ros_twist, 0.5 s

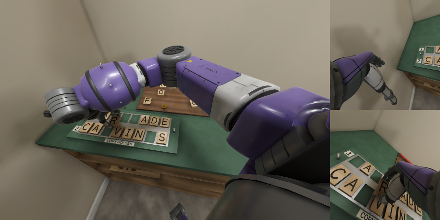R 523 -69 71, -2 -5 -100, 70 -71 3, 49, tips 15 15 124, 24 78 125, 7 78 125, -10 43 56. L 525 251 247, 0 0 -100, -100 0 0, 96, tips 15 12 123, 21 -106 124, 4 -106 125, -13 -107 122. Base. Head -40 47. Camera 152 -51 449, 52 -44 -73, -64 -76 0

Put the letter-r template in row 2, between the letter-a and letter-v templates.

right_twist: {linear: {x: 0.006, y: 0.067, z: -0.030}, angular: {x: -0.01, y: 0.01, z: -0.12}}
right_gripper: {position: 0.034}
right_thumb: {thumb_x: 0.000, thumb_y: 0.000, thumb_z: 0.000}
right_index: {index_x: 0.000, index_y: 0.000, index_z: 0.000}
right_middle: {middle_x: 0.000, middle_y: 0.000, middle_z: 0.000}
right_ring: {ring_x: 0.000, ring_y: 0.000, ring_z: 0.000}
left_twist: {linear: {x: 0.000, y: 0.000, z: 0.000}, angular: {x: 0.00, y: 0.00, z: 0.00}}
left_gripper: {position: 0.096}
left_thumb: {thumb_x: 0.000, thumb_y: 0.000, thumb_z: 0.000}
left_index: {index_x: 0.000, index_y: 0.000, index_z: 0.000}
left_middle: {middle_x: 0.000, middle_y: 0.000, middle_z: 0.000}
left_ring: {ring_x: 0.000, ring_y: 0.000, ring_z: 0.000}
cmd_vel: {linear: {x: 0.000, y: 0.000}, angular: {z: 0.000}}
head: {pan: 0.00, tilt: 0.00}
